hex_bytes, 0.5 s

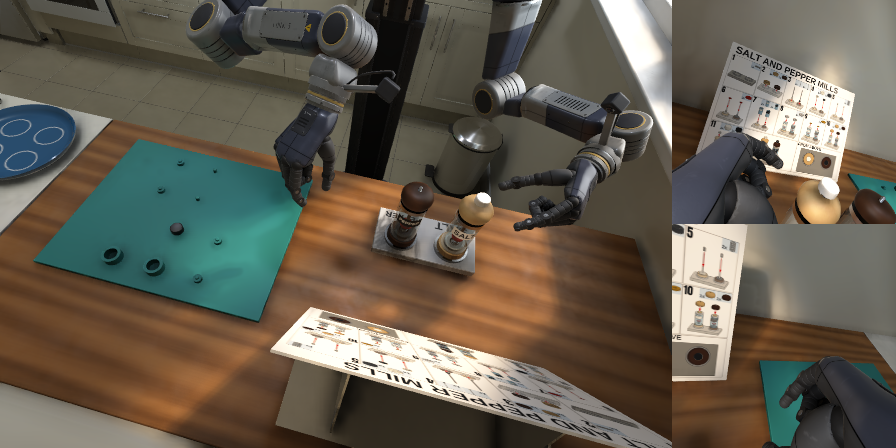R -5 450 380, 15 97 -17, -72 0 -69, 23, tips 15 20 124, 15 72 125, 6 44 74, -10 40 66, -21 39 60. L 339 444 367, -89 46 1, 6 10 99, 55, tips 15 1 125, 15 -94 126, 6 -44 74, -10 -41 64, -21 -40 58. Base. Camera 1463, 6 82 57, 100 -7 0

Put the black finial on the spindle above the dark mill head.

39CBE98BB7DD9EC858C6B7F97F38017F58278018008008008097FF8068008008008737DA68C78D4019DC6E880080080080080080080080080080080E81880280D817800800800
